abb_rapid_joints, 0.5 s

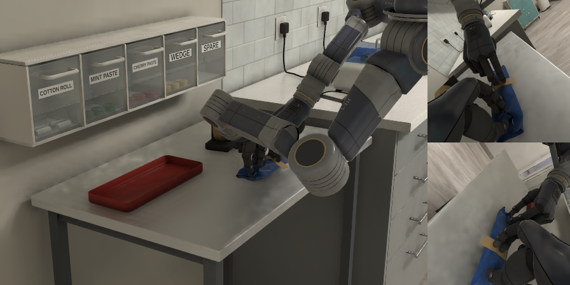R joints 30 87 -118 106 48 -30 16, 430 -2 889, 30 -7 -95, 18 98 -1, 35, tips 15 22 125, 24 73 126, 6 72 126, -10 40 66, -21 39 59. L joints 53 49 -76 83 93 -77 -73, 458 117 888, 3 -21 -98, 3 98 -21, 18, tips 15 -32 124, 24 -65 125, 7 -65 125, -10 -40 60, -21 -40 54. Torso joints 607. Base. Camera -151 1496 1443, 44 -84 -31, -89 -46 -1
T_ROB_R: MoveAbsJ [29.8,86.7,-118.0,106.4,48.0,-30.1,15.5], vmax, fine, tool0;
T_ROB_R: g_MoveTo 35.5;
T_ROB_R: Set_thumb [15.1,22.0,124.6];
T_ROB_R: Set_index [24.0,73.3,125.8];
T_ROB_R: Set_middle [6.2,71.7,125.6];
T_ROB_R: Set_ring [-9.7,40.1,65.8];
T_ROB_R: Set_little [-21.1,39.2,59.4];
T_ROB_L: MoveAbsJ [52.9,48.7,-76.1,82.8,93.0,-76.6,-73.3], vmax, fine, tool0;
T_ROB_L: g_MoveTo 17.7;
T_ROB_L: Set_thumb [15.4,-32.2,123.9];
T_ROB_L: Set_index [23.5,-65.2,125.4];
T_ROB_L: Set_middle [6.6,-64.7,125.3];
T_ROB_L: Set_ring [-9.5,-39.7,60.2];
T_ROB_L: Set_little [-21.1,-39.5,54.0];
Set_torso [606.8];
Set_base [0.0,0.0,0.0];

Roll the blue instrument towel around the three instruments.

T_ROB_R: MoveAbsJ [38.1,83.1,-111.3,112.7,43.3,-40.3,28.9], vmax, fine, tool0;
T_ROB_R: g_MoveTo 79.4;
T_ROB_R: Set_thumb [15.1,-0.9,124.1];
T_ROB_R: Set_index [23.6,93.7,125.0];
T_ROB_R: Set_middle [6.2,94.0,125.2];
T_ROB_R: Set_ring [-9.8,40.1,65.4];
T_ROB_R: Set_little [-21.7,39.3,58.9];
T_ROB_L: MoveAbsJ [59.9,48.6,-76.9,92.7,86.8,-72.1,-53.5], vmax, fine, tool0;
T_ROB_L: g_MoveTo 77.4;
T_ROB_L: Set_thumb [15.0,-0.1,124.2];
T_ROB_L: Set_index [23.8,-93.2,125.8];
T_ROB_L: Set_middle [6.6,-92.9,125.7];
T_ROB_L: Set_ring [-10.5,-40.7,65.6];
T_ROB_L: Set_little [-21.2,-39.5,58.3];
Set_torso [607.8];
Set_base [-0.1,0.2,0.0];
